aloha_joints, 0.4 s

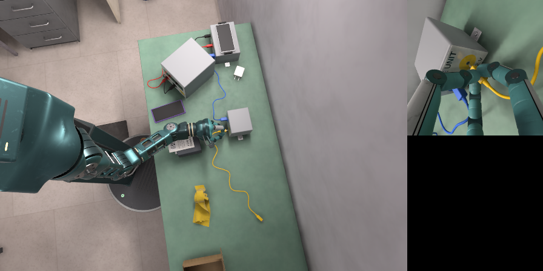R joints -57 -6 80 66 35 118, 412 298 51, 70 33 -64, -58 -27 -77, 1, tips 0 -1 145, 10 6 151, -12 7 150. Torso joints 757. Base. Camera 414 23 1253, -6 18 -98, 95 32 0
[-1.000, -0.107, 1.403, 1.152, 0.618, 2.065, 0.00, 0.000, -0.001, 0.145, 0.010, 0.006, 0.151, -0.012, 0.007, 0.150, 0.757, 0.000, 0.000, 0.000]

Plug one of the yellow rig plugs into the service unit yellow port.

[-0.985, -0.094, 1.396, 1.162, 0.598, 2.055, 0.10, 0.000, 0.001, 0.144, -0.024, -0.006, 0.124, 0.022, -0.004, 0.124, 0.757, 0.000, 0.000, 0.000]
